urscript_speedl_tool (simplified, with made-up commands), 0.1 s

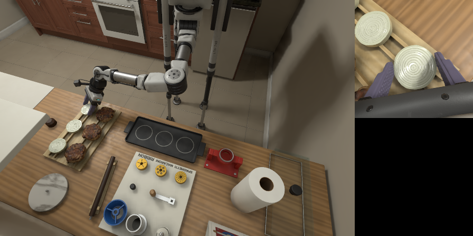R -474 745 574, -54 77 -33, -53 0 85, 70. Base. Camera 786, 0 83 56, 100 0 0

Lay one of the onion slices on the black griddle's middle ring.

speedl(in_tool([0.063, -0.037, -0.130, 0.00, 0.00, 0.00]), a=5)
rq_move(97)
set_base([0.000, 0.000, 0.00])
